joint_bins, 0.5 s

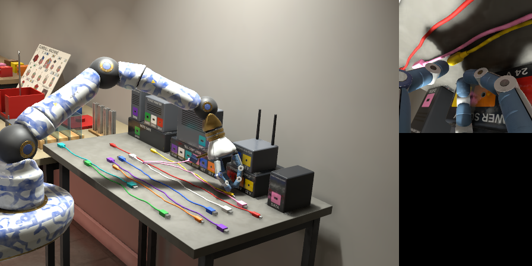R joints -13 55 -49 75 20 46 -46, 645 -245 33, 15 -45 -88, 94 34 -1, 14, tips 0 -32 147, 6 2 145, -7 1 146. Torso joints 413. Base. Camera -425 -1419 653, 59 75 -28, 80 -60 6

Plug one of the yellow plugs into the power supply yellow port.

128 128 128 128 128 129 129 30 128 124 128 128 128 128 135 132 123 128 128 128 128
